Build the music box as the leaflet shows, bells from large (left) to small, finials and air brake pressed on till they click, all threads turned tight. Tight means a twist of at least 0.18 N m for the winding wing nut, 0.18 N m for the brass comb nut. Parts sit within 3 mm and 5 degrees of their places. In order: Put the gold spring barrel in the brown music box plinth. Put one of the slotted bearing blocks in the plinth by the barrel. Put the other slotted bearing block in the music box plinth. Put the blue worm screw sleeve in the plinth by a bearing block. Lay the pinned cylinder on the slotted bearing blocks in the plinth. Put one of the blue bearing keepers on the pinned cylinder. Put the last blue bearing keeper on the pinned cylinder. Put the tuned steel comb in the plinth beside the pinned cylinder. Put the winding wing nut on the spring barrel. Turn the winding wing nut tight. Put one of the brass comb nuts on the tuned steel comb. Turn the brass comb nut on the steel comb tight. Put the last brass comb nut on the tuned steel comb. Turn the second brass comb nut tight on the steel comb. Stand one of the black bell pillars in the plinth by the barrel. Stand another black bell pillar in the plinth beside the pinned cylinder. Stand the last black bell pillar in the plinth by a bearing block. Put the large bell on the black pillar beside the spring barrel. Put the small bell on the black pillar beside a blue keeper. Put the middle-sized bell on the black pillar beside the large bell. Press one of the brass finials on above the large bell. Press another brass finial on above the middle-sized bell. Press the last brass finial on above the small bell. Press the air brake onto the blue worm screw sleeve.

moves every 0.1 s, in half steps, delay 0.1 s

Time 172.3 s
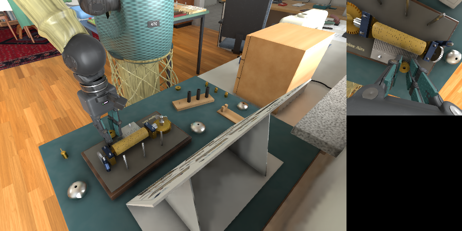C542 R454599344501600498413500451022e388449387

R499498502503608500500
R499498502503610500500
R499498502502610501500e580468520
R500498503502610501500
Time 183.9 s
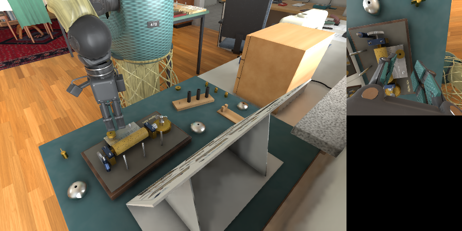C542 R460590355501600499464502593048e404435399

R556498592502468501500e543480520
R554500588502468501500e546482519
R557500591500468500500e547484521
R557498593500468500500
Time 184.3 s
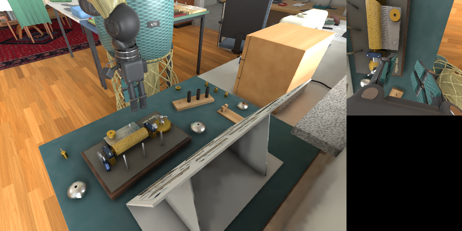C542 R473590375500600498443501582048e416430404

R556498592503468500500
R556500592503468500500e551490519
R556502592503468500500e554492518
R555500589502468501500e554494521
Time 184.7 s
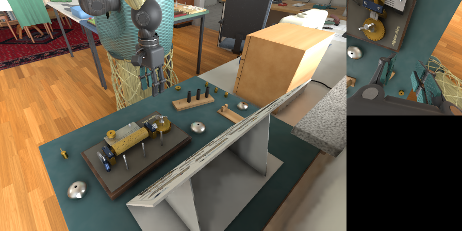C542 R487590398500600499422500563048e429427410

R557500591500468500500e555494524
R556500592501468498500e556496525
R557504591503468500500e562500524
R555512589503468500500e570506523
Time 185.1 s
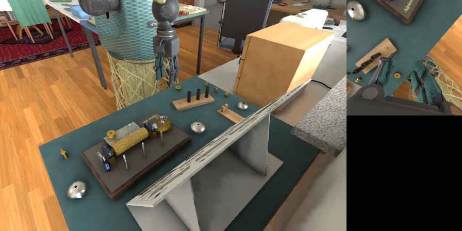C542 R498590416499600499411500545048e443425417

R548538576503472500500e590516523
R537562558501480498500e612528524
R522566534501488498500e602532522
R510554513e577528518
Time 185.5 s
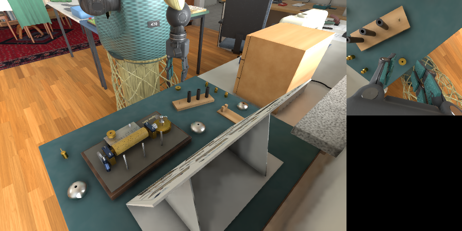C542 R506603429499600499404500529048e466430423

R502536501e547522511
R500520500e528512506
R500512500e515506504
R500508500e510504503
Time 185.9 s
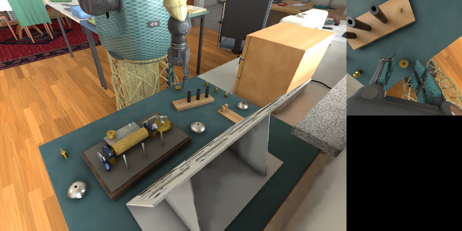C542 R506607429500600500404500530048e474433425

Re505502504
hold
hold
R502514501
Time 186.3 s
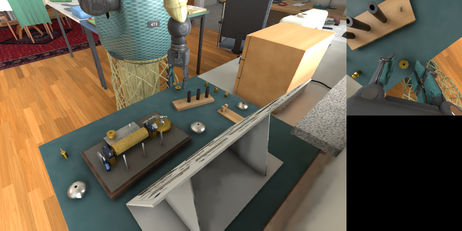C542 R506607429500600500404500530048e474434425

R502528501
R502526501
R502516501
hold
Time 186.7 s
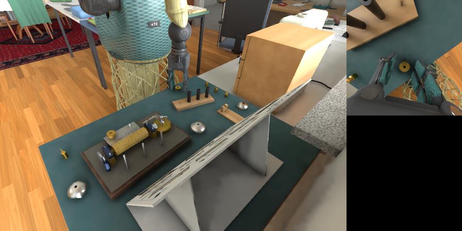C542 R506612429500600500404500530048e481437428

R500502500
hold
R500500500500500500466
hold
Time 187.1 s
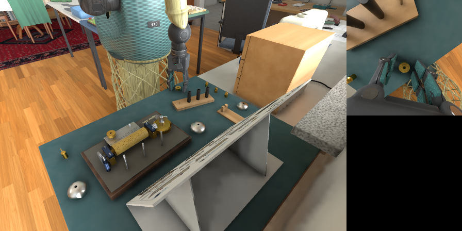C542 R506613429500600500404500530044e482437428

hold
hold
hold
hold
hold
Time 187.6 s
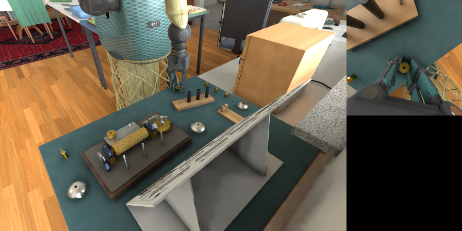C542 R506613429500600500404500530022e482437428

hold
R500476497
R498452493500498500500
R483434472500492500500e397460460
R470430450502484501500e379460458
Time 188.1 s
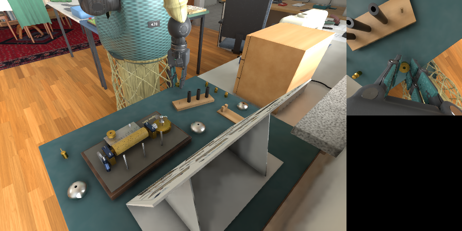C542 R505604426500600499404500527022e469431424

R460446427503478500500
R452468414502474501500
R447484405500470500500
R448488403497470500500e385522430
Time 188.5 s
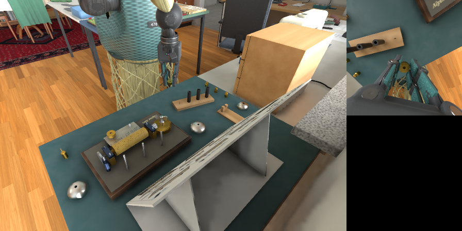C542 R493595405501600501400501504022e440430409

R448488403497470500500e381528435
R448488403499470502500e384530445
R446490402499472502500e385534453
R448490403499472502500
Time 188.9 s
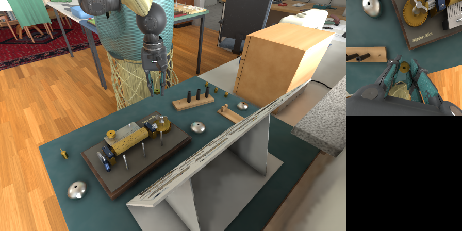C542 R483592387501600500401501485022e412437395

R448488403498470499500
R448488403498470499500e398542473
R448492403499470502500e408546476
R451498408499472502500e424544481
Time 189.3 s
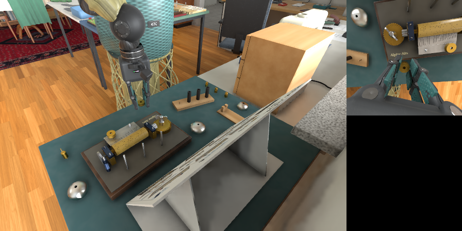C542 R470590363502600501408502461022e389447389

R465510431497480500500e453536482
R479520459497488500500
R492522481
R501516496
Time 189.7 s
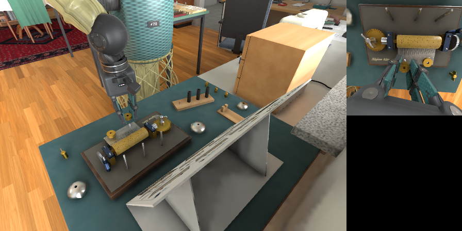C542 R465594355502600500411501454022e382453386

R502510501
R500506500
R500502500
hold
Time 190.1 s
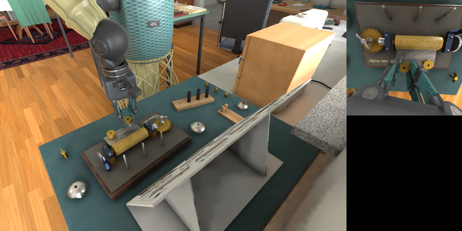C542 R465595355501600500411501454022e383454385

hold
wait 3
R502500501
R502502501
R503504500
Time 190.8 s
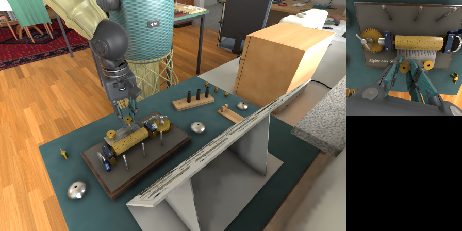C542 R465596355501600500411501454022e384454385

R503508500
R500510500
R499510502
R500510503
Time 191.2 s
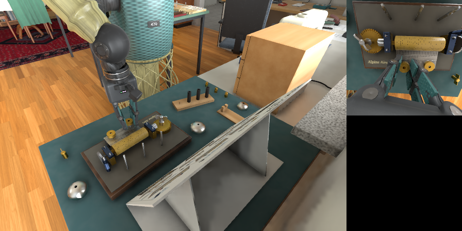C542 R466597355501600500411501454022e385454384

R502512501
R500508500
R500504500
hold
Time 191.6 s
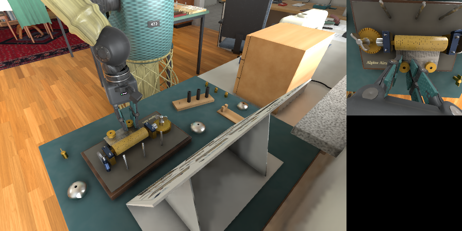C542 R466599355501600500411501454022e386455383

hold
R500504500500542500500e524486505
R500504500500586500500e549468515
R500504500502602501500
R500504500502604501500e569460522
